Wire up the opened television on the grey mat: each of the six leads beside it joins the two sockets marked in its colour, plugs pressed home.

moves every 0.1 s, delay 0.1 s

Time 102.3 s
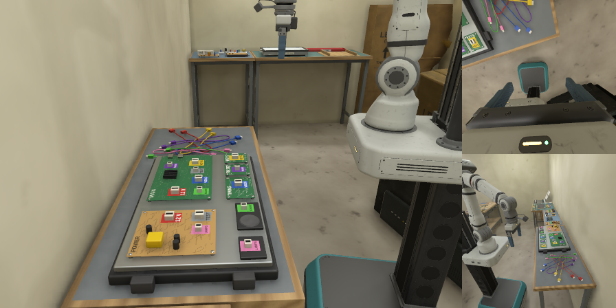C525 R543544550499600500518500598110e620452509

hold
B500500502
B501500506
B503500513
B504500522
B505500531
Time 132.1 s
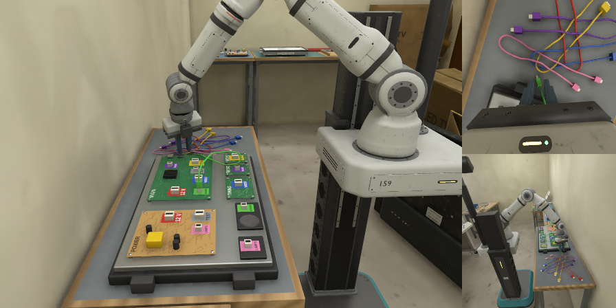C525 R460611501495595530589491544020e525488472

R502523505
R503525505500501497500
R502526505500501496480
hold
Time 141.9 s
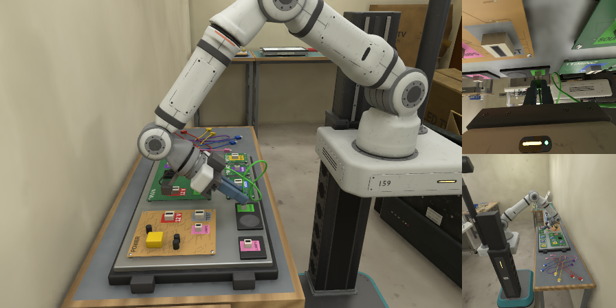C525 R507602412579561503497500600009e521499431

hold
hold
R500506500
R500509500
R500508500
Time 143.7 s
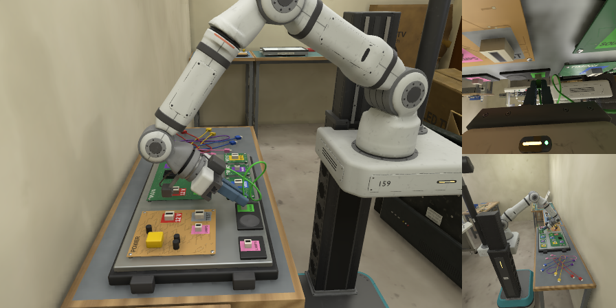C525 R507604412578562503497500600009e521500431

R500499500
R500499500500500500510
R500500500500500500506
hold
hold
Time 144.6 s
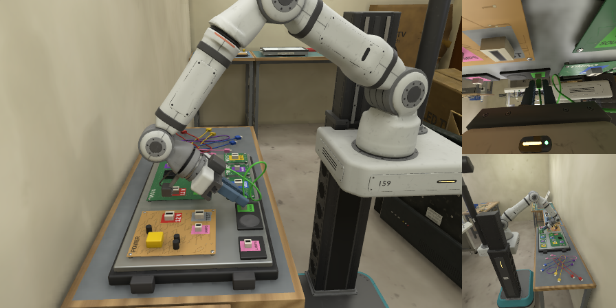C525 R507603412578562503496500600015e521499431

hold
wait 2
R500501500
R500504500
R500506500
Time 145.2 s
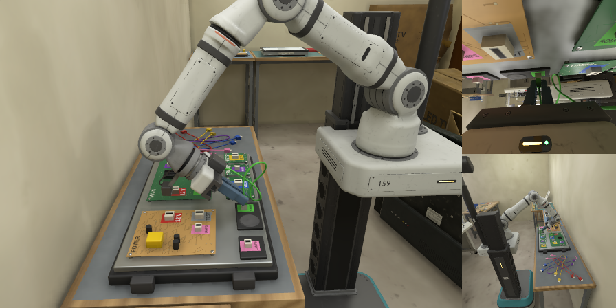C525 R507603412578562503496500600009e521499431

R501507500
hold
hold
R501503500
R501500500
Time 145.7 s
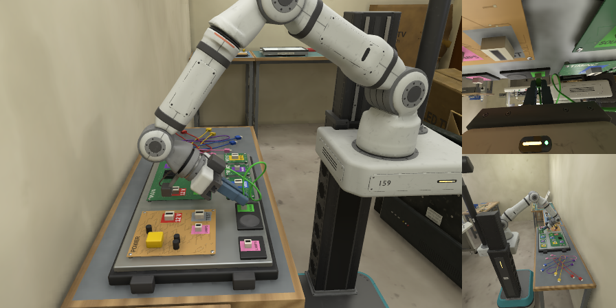C525 R507603412579562503496500600009e521500431

R501499500
hold
hold
R500499500500500499515
hold
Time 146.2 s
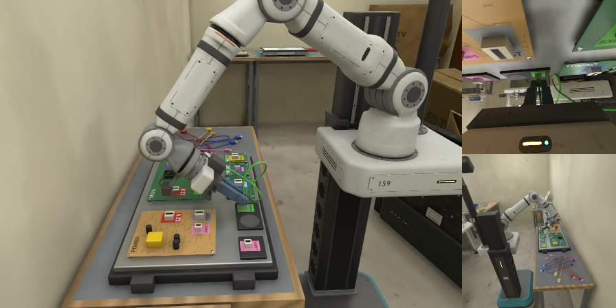C525 R507603412578562503496500600009e521499431

hold
hold
hold
hold
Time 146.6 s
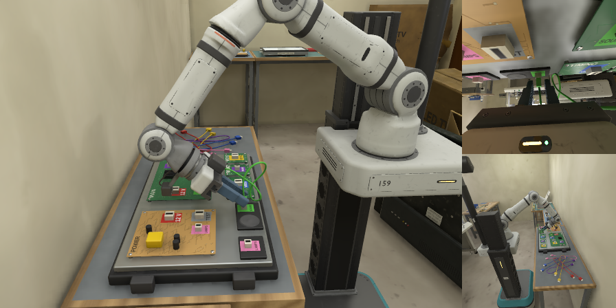C525 R507603412579562503496500600024e521499431

R498498500500500500505
R494495500
R490488500
R487480500
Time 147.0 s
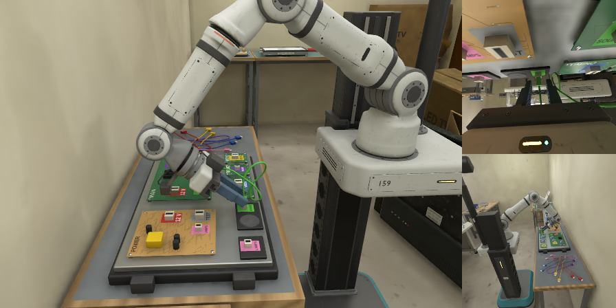C525 R506602412579562503496500600029e521499431

R488469502
R490457506
R491449513500498501500
R489448523500495503500
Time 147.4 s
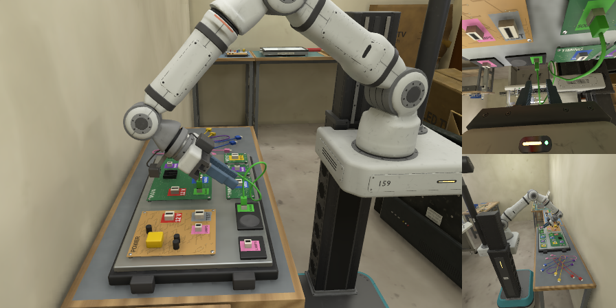C525 R501589413578562503496500600029e524494433

R488455533499489508500
R488465540498481513500
R490476542496475517500
R491485540494471519500
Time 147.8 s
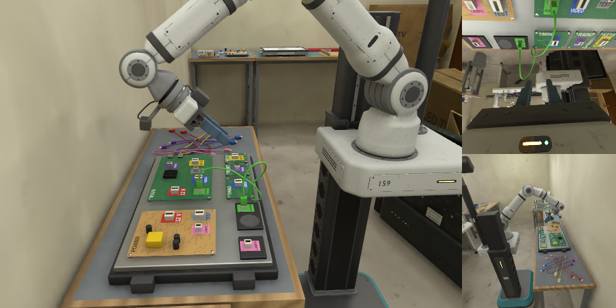C525 R496569426569571514480500598029e533481440

R492492537491469519500
R492495535489469518500
R493497533487470517500
R494499532485470516500
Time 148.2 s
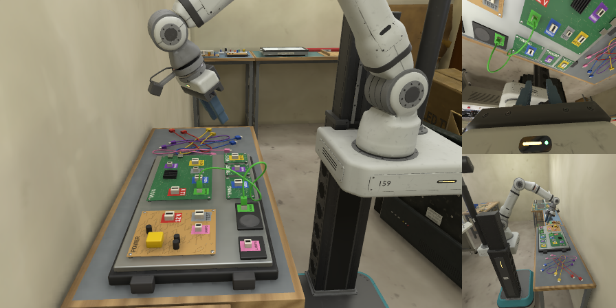C525 R492565442537589527440501580029e549467446

R494500530484471513500
R494500528484472511500
R494501526484473509500
R496502525483474507500
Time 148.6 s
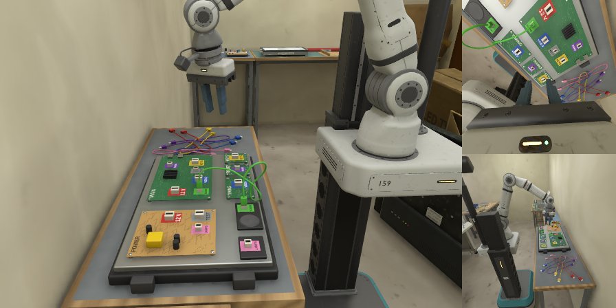C525 R490565456508599514411501546029e564459455

R496503524483475505500
R495504524483476503500
R495504524483475502500
R495505525482474500500
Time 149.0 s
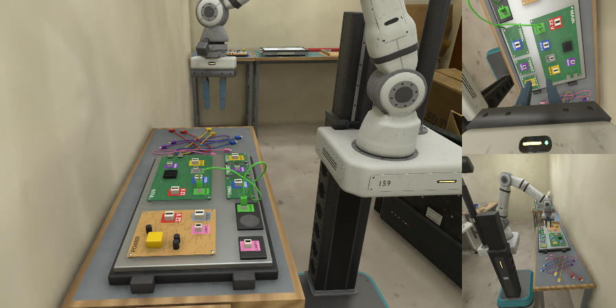C525 R488566467500599489401501511029e566458463

R495506528481473498500
R494509530481472496500
R494512532481471494500
R495514534481471492500
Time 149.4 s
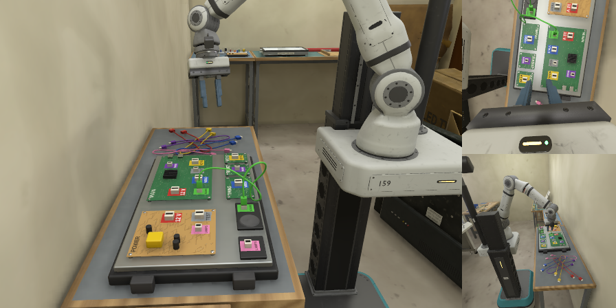C525 R486568479512593464404501471029e553465475

R495519537483473491500
R495526539486475490500
R496535537490480491500
R497545532494487494500
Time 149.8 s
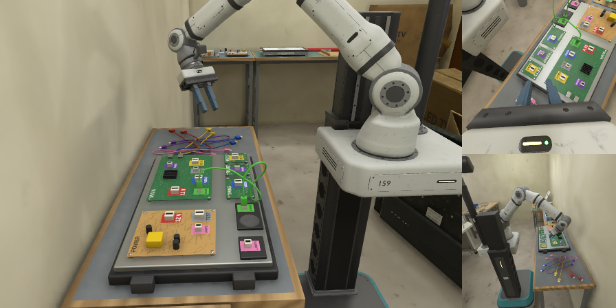C525 R483577495541578453424500435029e533486490

R500550525497493497500
R502552515
R503547507
R503537502
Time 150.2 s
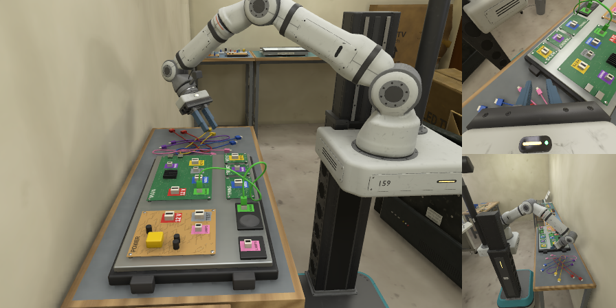C525 R483598506552572454433500425029e522506499

R502526500
R501517499500500500500
R501509499
R500504499
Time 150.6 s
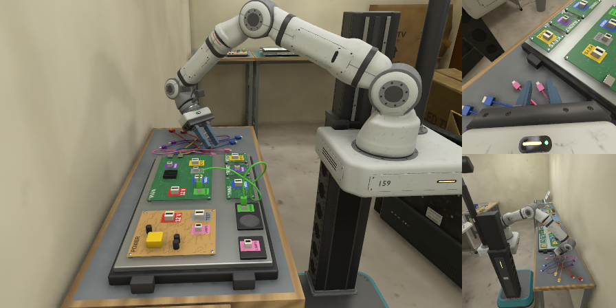C525 R484610507552572454433500425029e520513500

hold
R500501500
hold
hold
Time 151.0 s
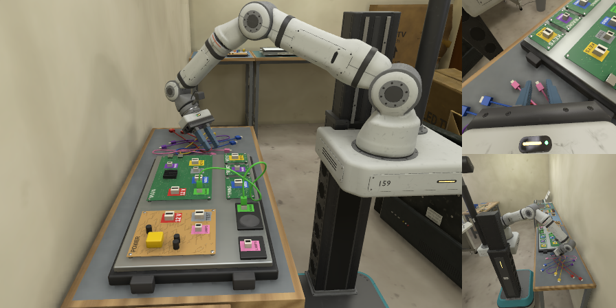C525 R484612506552572454433500425029e519513501

hold
R500494500501500500500
R500489500502502500500
R500488499506507497500
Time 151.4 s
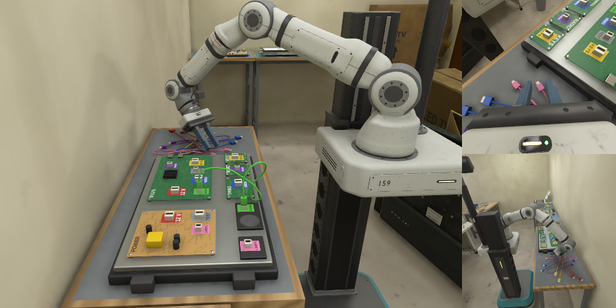C525 R484610507552572454433501426029e520513500

R500490500511512493500
R500493500516518490500
R500494500520522488500
R500495500522525486500
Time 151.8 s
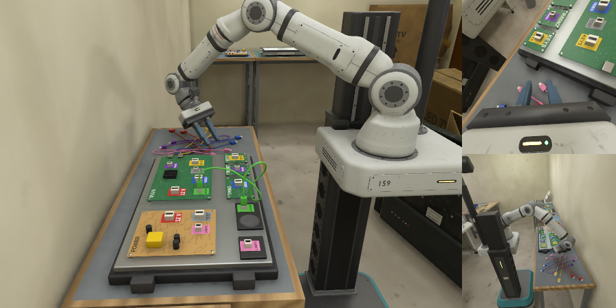C525 R484606507550575457420521444029e521508499

R500496499522527485500
R499496500522528486500
R500497500523528487500
R500498500523528487500
